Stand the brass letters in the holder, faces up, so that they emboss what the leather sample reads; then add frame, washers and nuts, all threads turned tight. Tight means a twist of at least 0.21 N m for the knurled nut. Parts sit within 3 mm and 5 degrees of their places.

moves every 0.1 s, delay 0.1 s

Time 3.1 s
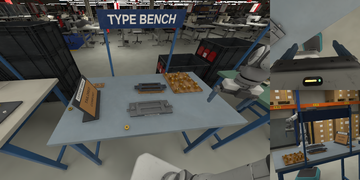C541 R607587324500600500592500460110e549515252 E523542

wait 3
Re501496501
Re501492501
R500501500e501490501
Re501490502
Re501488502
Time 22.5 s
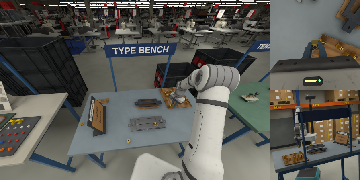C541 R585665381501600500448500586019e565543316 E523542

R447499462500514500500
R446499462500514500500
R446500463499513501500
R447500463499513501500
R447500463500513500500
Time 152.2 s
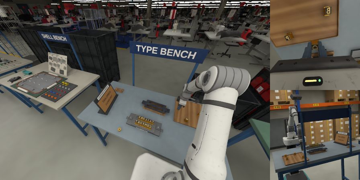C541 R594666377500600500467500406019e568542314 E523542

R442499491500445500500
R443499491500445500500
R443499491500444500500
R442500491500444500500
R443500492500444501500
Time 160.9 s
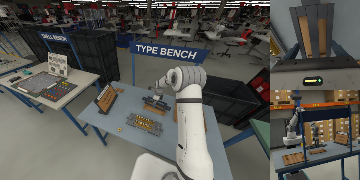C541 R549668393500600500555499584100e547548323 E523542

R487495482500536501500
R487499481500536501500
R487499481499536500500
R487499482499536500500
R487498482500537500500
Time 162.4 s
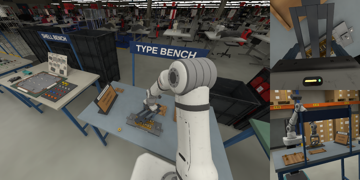C541 R528666364500600500553500415100e537534308 E523542

R487499481500537500500
R487499482500536500500
R486499482500536500500
R487500482500535500500
R489506485500530500500
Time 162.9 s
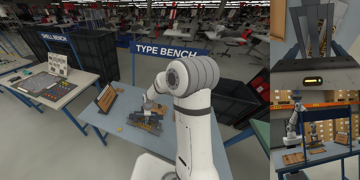C541 R521666355500600500489500401100e533532303 E523542

R492513489500522500500
R496514494500512500500
R499510497
R500505499500501500500
R500501500
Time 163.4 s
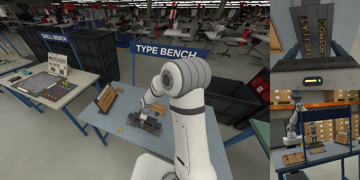C541 R518672351500600500462500407100e530533304 E523542

hold
hold
R500501500
R500503500
R500504500501500500500
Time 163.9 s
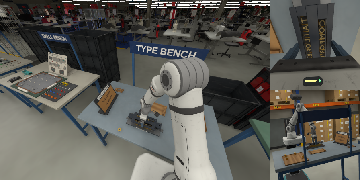C541 R518673351500600500462500408100e530534305 E523542

R500503500
R500504500
R500505500
R500507500
R500507500
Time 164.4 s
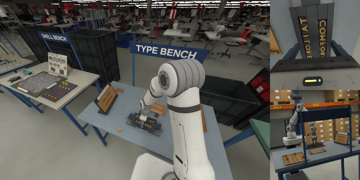C541 R518676351500600501462501408100e530535307 E523542

R500504500
hold
hold
R500500499
R500501499
R501502499
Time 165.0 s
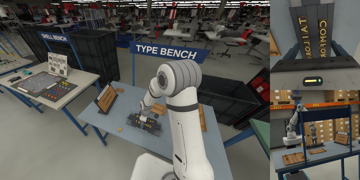C541 R518678351500600501462501408100e529536309 E523542

R501503499
R500504499
R500505500
hold
R500500500
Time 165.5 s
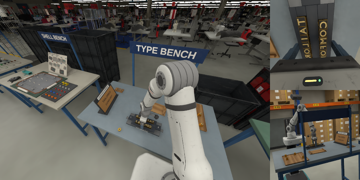C541 R518681351500600501462501408100e529538310 E523542

hold
hold
R500500500500500500510
hold
hold
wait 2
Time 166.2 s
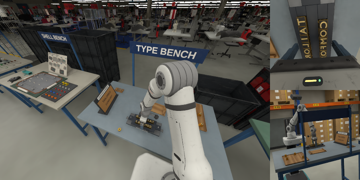C541 R518681351500600501462501408110e529538311 E523542

hold
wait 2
R500492500
R500483500
R500472499
R500467499
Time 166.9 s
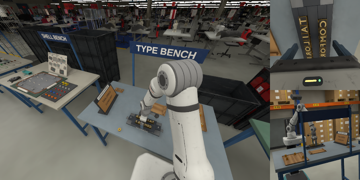C541 R518676351500600501462501408110e529536308 E523542

R500471500
R500481500
R500492500
hold
R500500500
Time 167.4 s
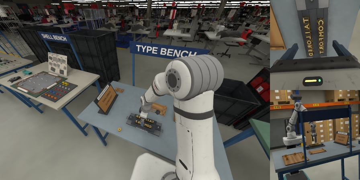C541 R518665351500600501462501408110e532530299 E523542

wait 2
B499500505
B497500513
B494500525
R499499499 B492500538
B490500550
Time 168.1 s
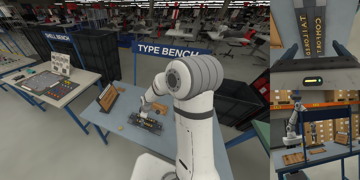C541 R518666351500600501462501408110e532530300 E523542

R499500500 B488501563
B486500574
B485501584
R499500499 B484501594
B482501605
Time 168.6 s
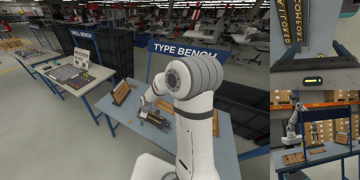C541 R518665351500600501462501408110e533530300 E523542

R499500499 B481501613
B481503618
B480502624
B478501629
R500498497500499500500 B480504629
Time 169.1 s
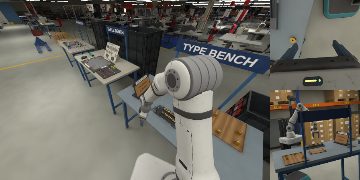C541 R518666350500600501462501408110e534530300 E523542

B481505628
B479502626
B480503621
B484508611
B484505606
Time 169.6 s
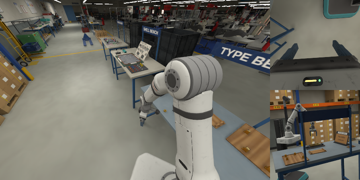C541 R517665351500600501463501407110e533530302 E523542

B485502597
B489506586
R499502504 B491506575
B490503561
R504496495501501501500 B493504553
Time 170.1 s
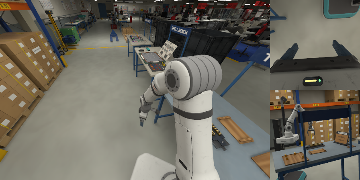C541 R518666350501600500462500407110e533530299 E523542

R501499500 B497506539
R499503505 B498505524
R502500500 B501504517
B507505517
B514505521
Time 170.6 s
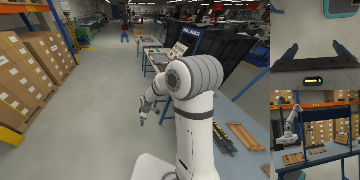C541 R518665351500600501462501408110e531530300 E523542

B520505524
B527505527
B533505531
B539505537
B543505545
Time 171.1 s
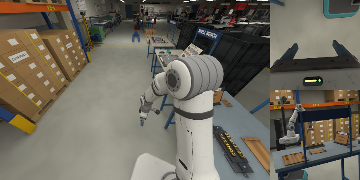C541 R518666351500600501462501408110e532530299 E523542

B547506555
B550507560
R499501501 B551507564
B553508565
B554510563
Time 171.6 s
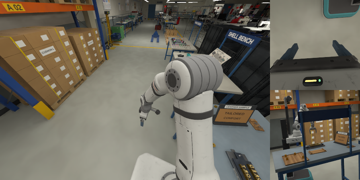C541 R518665351500600501462501408110e532530297 E523542

B552510561
B549509558
B547512551
B542513547
B536513543
